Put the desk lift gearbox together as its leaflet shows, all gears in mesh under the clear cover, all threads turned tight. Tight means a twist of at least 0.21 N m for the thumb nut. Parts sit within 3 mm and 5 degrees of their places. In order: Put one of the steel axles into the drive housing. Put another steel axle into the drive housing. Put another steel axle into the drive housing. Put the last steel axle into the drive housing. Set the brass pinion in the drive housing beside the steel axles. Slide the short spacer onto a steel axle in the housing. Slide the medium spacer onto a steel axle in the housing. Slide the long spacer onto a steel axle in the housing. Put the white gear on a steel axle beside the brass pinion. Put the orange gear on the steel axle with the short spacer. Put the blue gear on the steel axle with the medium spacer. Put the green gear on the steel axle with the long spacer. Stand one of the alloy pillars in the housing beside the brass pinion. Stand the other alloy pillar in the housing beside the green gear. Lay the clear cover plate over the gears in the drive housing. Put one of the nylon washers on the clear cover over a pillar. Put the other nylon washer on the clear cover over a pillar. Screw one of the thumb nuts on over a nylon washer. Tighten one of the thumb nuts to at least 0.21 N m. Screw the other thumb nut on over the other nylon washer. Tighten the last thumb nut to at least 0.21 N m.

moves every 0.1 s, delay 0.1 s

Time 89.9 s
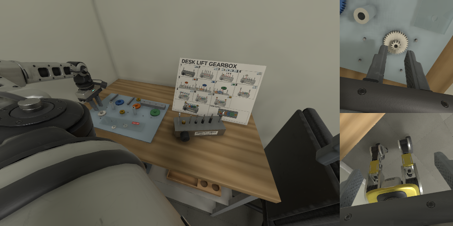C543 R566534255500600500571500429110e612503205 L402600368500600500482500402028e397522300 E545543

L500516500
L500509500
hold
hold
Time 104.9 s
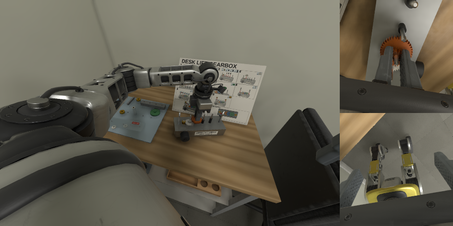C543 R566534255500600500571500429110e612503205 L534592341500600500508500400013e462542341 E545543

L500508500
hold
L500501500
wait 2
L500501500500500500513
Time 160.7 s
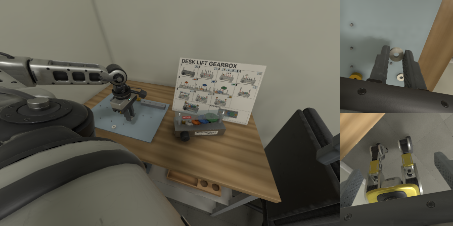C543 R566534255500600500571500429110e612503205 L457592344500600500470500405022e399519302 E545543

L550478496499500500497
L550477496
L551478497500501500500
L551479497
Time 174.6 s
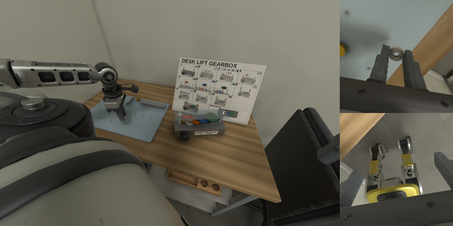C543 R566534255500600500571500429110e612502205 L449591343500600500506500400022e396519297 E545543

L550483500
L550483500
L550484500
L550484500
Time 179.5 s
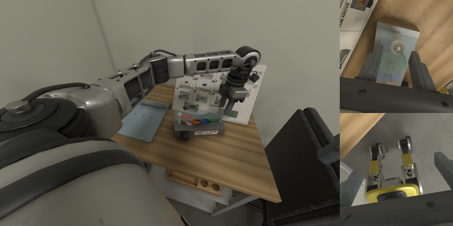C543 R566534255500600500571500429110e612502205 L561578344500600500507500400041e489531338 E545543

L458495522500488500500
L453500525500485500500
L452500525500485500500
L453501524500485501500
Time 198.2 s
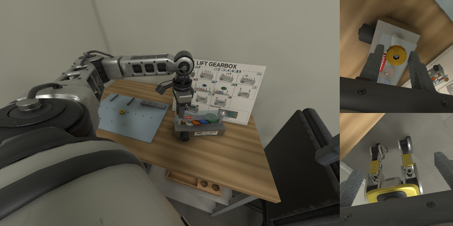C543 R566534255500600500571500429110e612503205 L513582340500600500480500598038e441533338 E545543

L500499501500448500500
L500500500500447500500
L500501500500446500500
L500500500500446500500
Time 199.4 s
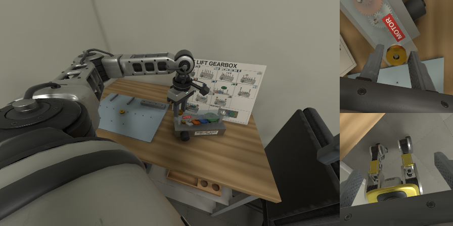C543 R566534255500600500571500429110e612503205 L513582340500600500439500421038e441531338 E545543

L500500500500446500500
L500500500500446500500
L500500500500447500500e500497500
L500500500501447500500
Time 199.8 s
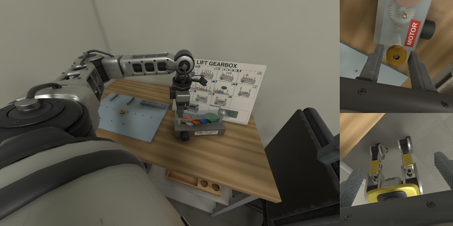C543 R566534255500600500571500429110e612503205 L513582340500600500515500401038e441532338 E545543

L500500500501446500500
L500500500500446500500
L500500500500446500500
L500500500500447500500
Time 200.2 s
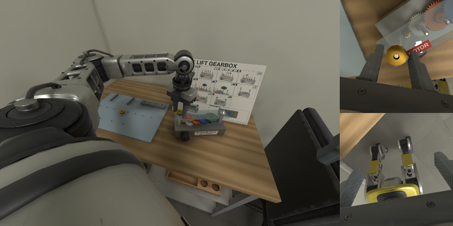C543 R566534255500600500571500429110e612503205 L513582340500600500581500441038e441532338 E545543

L500500500500447500500
L500500500500446500500e499499500
L500500500500446500500
L500500500500447500500
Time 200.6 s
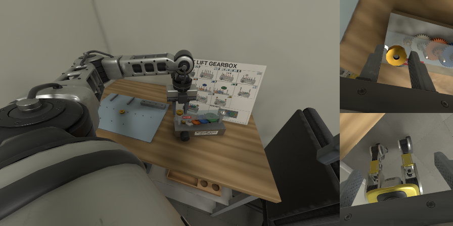C543 R566534255500600500571500429110e612503205 L513582340500600500599500517038e441532338 E545543

L500500500500447500500
L500500500499450500500
L500500500499468500500
hold
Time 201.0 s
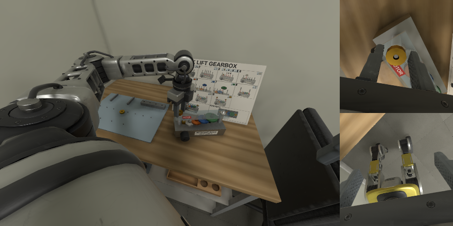C543 R566534255500600500571500429110e612503205 L513582340500600500558500581038e441533338 E545543

hold
L500500500500500500481
hold
hold
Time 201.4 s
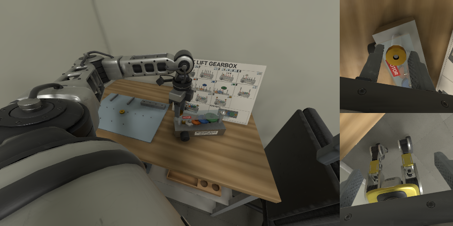C543 R566534255500600500571500429110e612503205 L513582340500600500550500587034e441533338 E545543

hold
hold
hold
L501500500500522500500e502495501
L501500500500544500500
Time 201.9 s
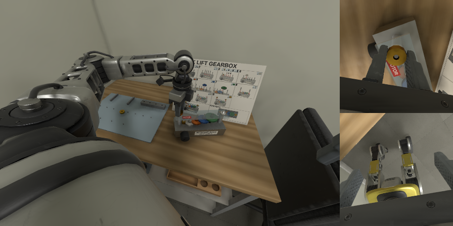C543 R566534255500600500571500429110e612503205 L513582340500600500553500585028e441533338 E545543

L500500500500553500500
L500500500500554500500
L500500500500554500500
L500500500500554499500
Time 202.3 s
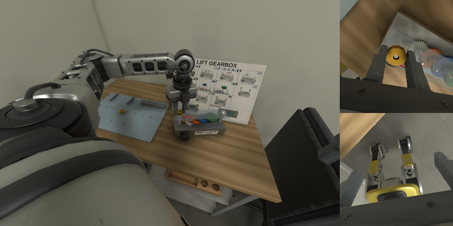C543 R566533255500600500571500429110e612502205 L513581340500600500597500523028e441532338 E545543

L500500500500553499500
L500500500500553500500
L500500500500554500500
L500500500500554500500e498497500
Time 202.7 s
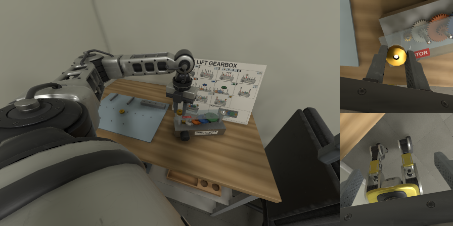C543 R566533255500600500571500429110e612502205 L513581340500600500585500447028e441532338 E545543

L500500500500554500500
L500500500500553500500
L500500500500553500500
L500500500500554500500
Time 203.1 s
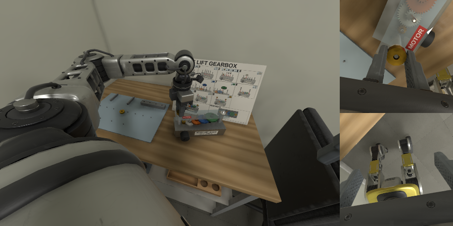C543 R566534255500600500571500429110e612503205 L513582340500600500522500402027e441532338 E545543

L500500500500554499500
L500500500500553499500
L500500500500553500500e498498500
L500500500500554500500
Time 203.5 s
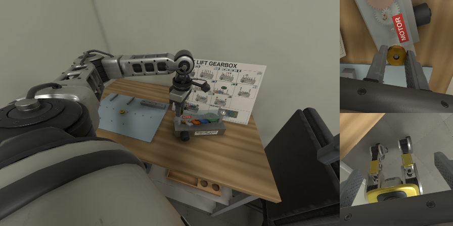C543 R566534255500600500571500429110e612503205 L513582340500600500445500416027e441532338 E545543

L500500500500554500500
L500500500500554500500
L500500500500554500500
L500500500500553500500
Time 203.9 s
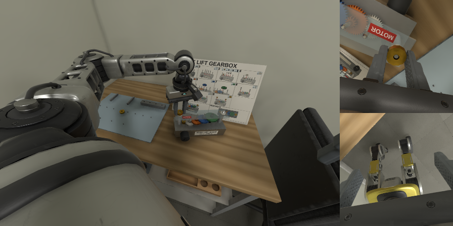C543 R566534255500600500571500429110e612503205 L513582340500600500402500481027e441532338 E545543

L500500500500553500500e499497500
L500500500500554500500
L500500500500554500500
L500500500500553500500
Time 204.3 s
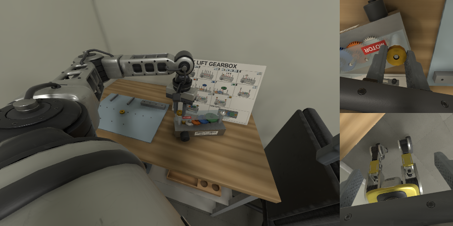C543 R566534255500600500571500429110e612503205 L513582340500600500418500557027e441532338 E545543

L500500500500553500500
L500500500500550500511
L500500500500532500500
L500500500500508500500
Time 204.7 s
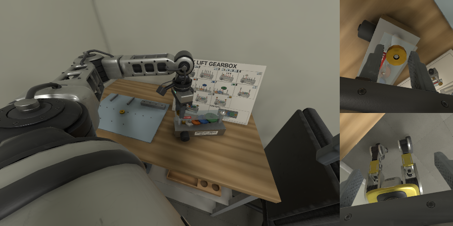C543 R566534255500600500571500429110e612503205 L513582340500600500477500597038e441532338 E545543

L500500500500480500500
L500500500500458500500e499498500
L500500500500448500500
L500500500500446500500
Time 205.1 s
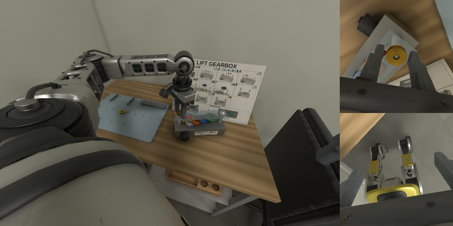C543 R566534255500600500571500429110e612503205 L513582340500600500443500582038e441532338 E545543

L500500500500446500500
L500500500500446500500
L500500500500447500500e499499500
L500500500500447500500
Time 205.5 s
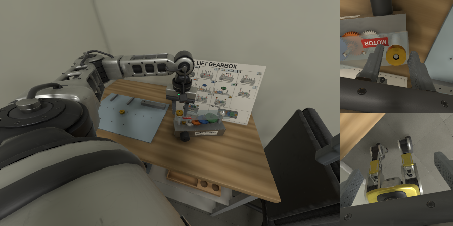C543 R566534255500600500571500429110e612503205 L513583340500600500401500517038e441532338 E545543

L500500500500446500500
L500500500500446500500
L501500500500447500500
L500500500500447500500e499498500
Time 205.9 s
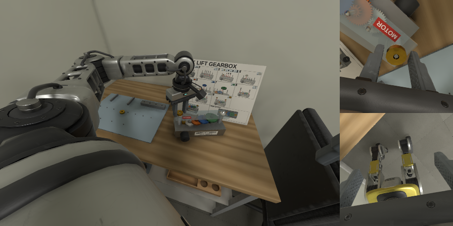C543 R566534255500600500571500429110e612503205 L513582340500600500419500441038e441533338 E545543

L500500500500446500500
L500500500500446500500
L500500500500446500500
L500500500500446500500
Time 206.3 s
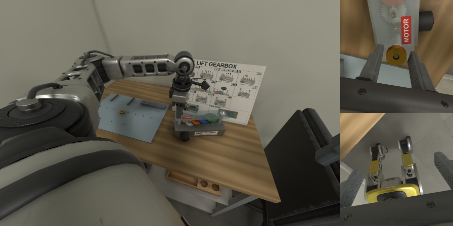C543 R566534255500600500571500429110e612503205 L513583340500600500486500401038e441533338 E545543

L500500500500447500500
L500500500500447500500e499498500
L500500500500446500500
L500500500500446500500
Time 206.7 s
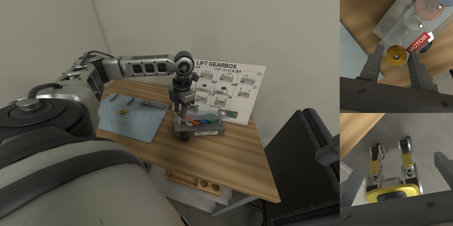C543 R566534255500600500571500429110e612503205 L513583340500600500561500421038e441533338 E545543

L500500500500447501500
L500500500500447501500
L500500500500446500500
L500500500500446500500e498498500
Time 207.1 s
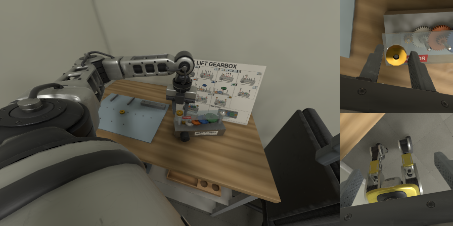C543 R566534255500600500571500429110e612503205 L513583340500600500599500488038e441533338 E545543

L500500500500447500500
L500500500500447500500
L500500500500446500500
L500500500500450501500
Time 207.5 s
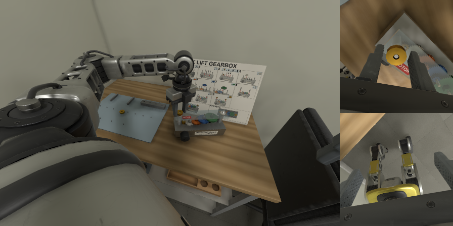C543 R566534255500600500571500429110e612503205 L513582340501600500578500563038e441532338 E545543

L500500500500469501500
L500500500500488500500
L500500500
L500500500500500500481
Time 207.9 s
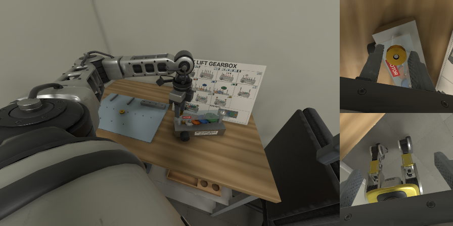C543 R566534255500600500571500429110e612503205 L513582340500600500548500588038e441533338 E545543

L500500500500501500500
hold
hold
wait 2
L500500500500522500500
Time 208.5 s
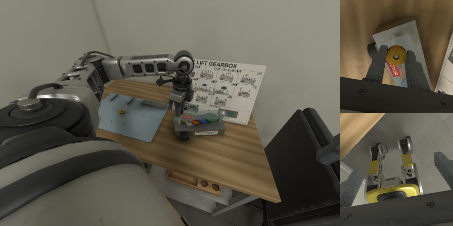C543 R566534255500600500571500429110e612503205 L513582340500600500549500587028e441533338 E545543

L500500500500544500500e499498500
L500500500500553500500
L500500500500554500500
L500500500500554500500
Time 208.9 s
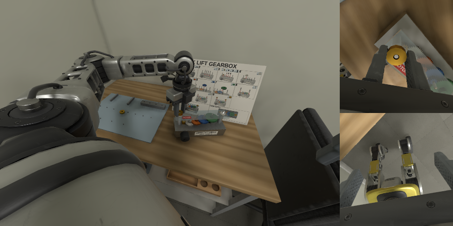C543 R566534255500600500571500429110e612503205 L513582340500600500586500552028e441533338 E545543

L500500500500553500500
L500500500500553500500
L500500500500554500500e499497500
L500500500500554500500
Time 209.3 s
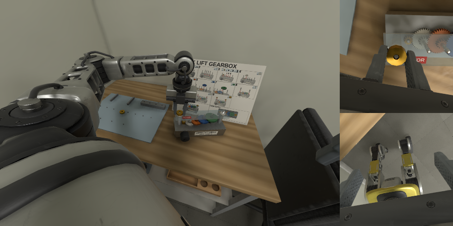C543 R566534255500600500571500429110e612503205 L513582340500600500597500475028e441533338 E545543

L500500500500554500500
L500500500500554500500
L500500500500554500500
L500500500500554500500
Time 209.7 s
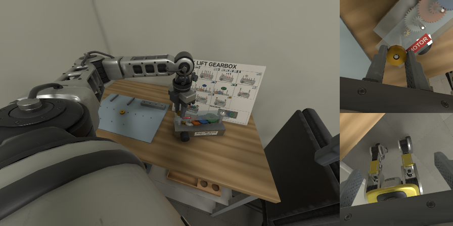C543 R566535255500600500571500429110e612503205 L513583340500600500549500413028e441533338 E545543

L500500500500553500500
L500500500500553500500e498498500
L500500500500554500500
L500500500500554500500
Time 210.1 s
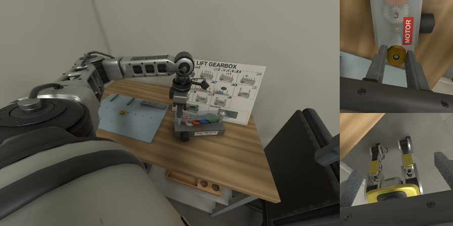C543 R566535255500600500571500429110e612503205 L513583340500600500473500404028e441533338 E545543

L500500500500554500500
L500500500500554500500
L500500500500554500500
L500500500500553500500e501496501
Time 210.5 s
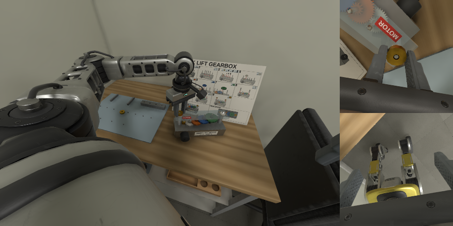C543 R566534255500600500571500429110e612503205 L513583340500600500412500453028e441533338 E545543

L500500500500553500500
L500500500500554500500
L500500500500554500500
L500500500500554500500
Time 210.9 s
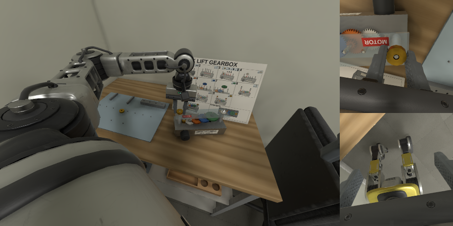C543 R566532255500600500571500429110e612502205 L513581340500600500405500530028e440530338 E545543

L500500500500554500500
L500500500500554500500
L500500500500550500510
L500500500500531500500e501497500
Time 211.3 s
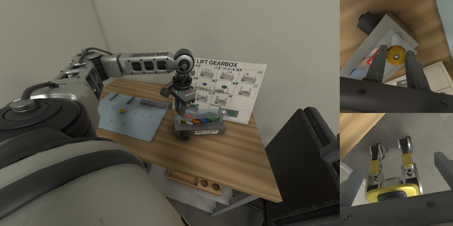C543 R566532255500600500571500429110e612502205 L513581340500600500455500589028e441531338 E545543

L500500500500511500500
L500501500500502500500
L500501500500496500500
L500500500500478500500
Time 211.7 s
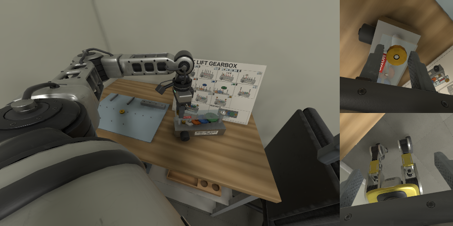C543 R566534255500600500571500429110e612503205 L513582340500600500482500598038e441531338 E545543

L500499500500458500500
L500500500500448500500
L500500500500446500500
L500500500500446500500
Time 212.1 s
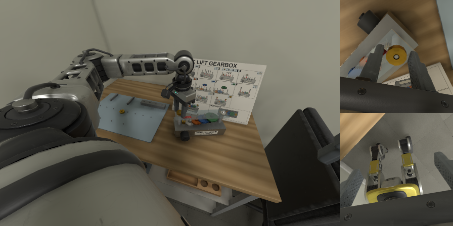C543 R566533255500600500571500429110e612503205 L513582340500600500436500576038e441531338 E545543

L500500500500447500500
L500500500500447500500e501498500
L500500500500446500500
L500500500500446500500
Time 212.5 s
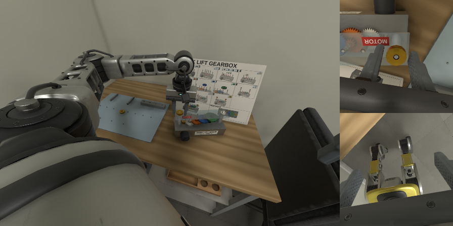C543 R566534255500600500571500429110e612503205 L513582340500600500400500507038e441532338 E545543

L500500500499447500500
L500500500500447500500
L500500500500446500500e499499500
L500500500500446500500
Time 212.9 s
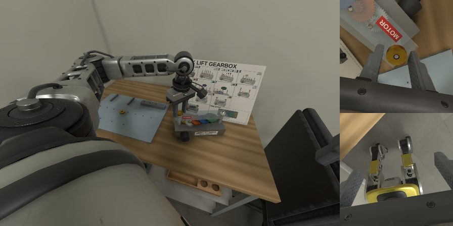C543 R566534255500600500571500429110e612503205 L513583340500600500425500434038e441533338 E545543

L500500500500446500500
L500500500500447500500
L500500500500447500500
L500500500500446500500e499499500
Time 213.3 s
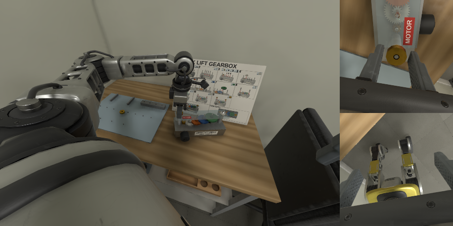C543 R566534255500600500571500429110e612503205 L513583340500600500495500400038e441533338 E545543

L500500500500446500500
L500500500500447500500
L500500500500447500500
L500500500500446500500
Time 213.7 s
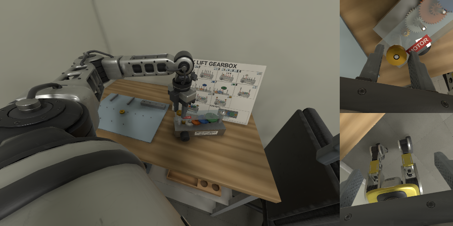C543 R566534255500600500571500429110e612503205 L513583340500600500568500427038e441533338 E545543

L500500500500446500500e500497500
L500500500500447500500
L500500500500447500500
L500500500500446501500
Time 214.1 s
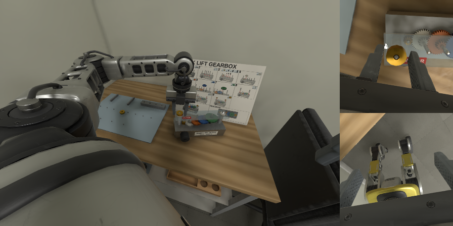C543 R566535255500600500571500429110e612503205 L513583340501600500600499497038e440533338 E545543

L500500500500446501500
L500500500500446500500
L500500500500450500500
L500500500500469500500
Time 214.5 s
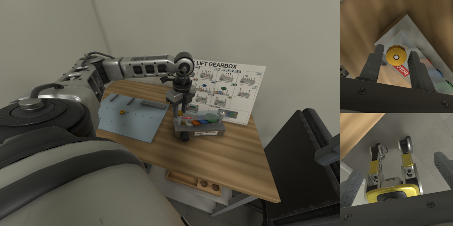C543 R566535255500600500571500429110e612503205 L513583340500600500571500570038e441534338 E545543

L501500500500489500500
hold
L500500500500500500481
hold
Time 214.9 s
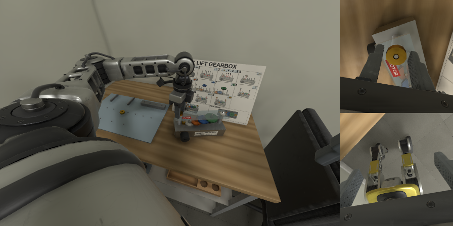C543 R566535255500600500571500429110e612503205 L513583340500600500549500587038e441534338 E545543

hold
hold
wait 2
L500500500500522500500e500496501
L500500500500545500500
